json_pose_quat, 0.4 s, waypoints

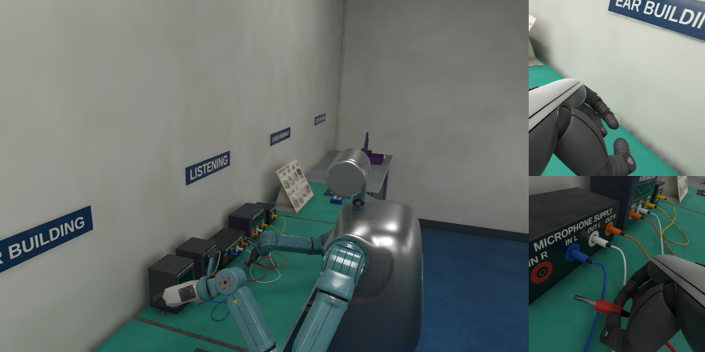R 565 -282 859, 48 13 -87, 15 -99 -7, 2, tips 18 35 106, 18 57 108, 7 45 63. L 525 381 1091, 73 -42 -55, -50 -87 0, 7, tips 17 -31 106, 18 -63 108, 6 -44 74. Base. Camera -82 1181 1710, 35 -90 -26, -93 -37 1
{"right": {"position": [0.565, -0.282, 0.859], "rotation": [0.052, -0.964, -0.066, -0.252], "gripper": 0.002, "thumb": [0.018, 0.035, 0.106], "index": [0.018, 0.057, 0.108], "middle": [0.007, 0.045, 0.063]}, "left": {"position": [0.525, 0.381, 1.091], "rotation": [0.124, 0.849, -0.228, 0.460], "gripper": 0.007, "thumb": [0.017, -0.031, 0.106], "index": [0.018, -0.063, 0.108], "middle": [0.006, -0.044, 0.074]}, "base": [0.000, 0.000, 0.000]}

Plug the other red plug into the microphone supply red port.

{"right": {"position": [0.600, -0.277, 0.855], "rotation": [0.001, -0.965, 0.001, -0.262], "gripper": 0.000, "thumb": [0.019, 0.047, 0.100], "index": [0.021, 0.046, 0.101]}, "left": {"thumb": [0.017, -0.032, 0.106], "index": [0.017, -0.063, 0.108]}}
